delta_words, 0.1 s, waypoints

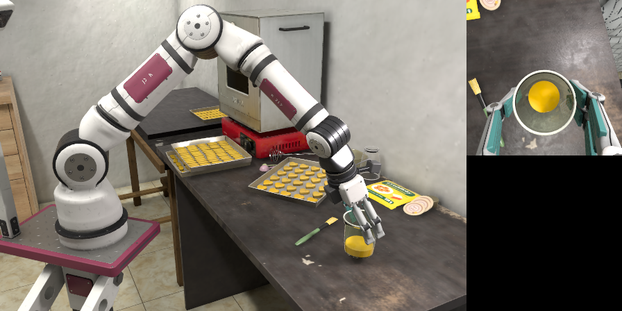R 280 528 896, 38 92 11, 27 0 -96, 78. Camera 619, -1 36 93, 100 3 0

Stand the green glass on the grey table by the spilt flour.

R left 1 down 3 tipaway 0 close 6
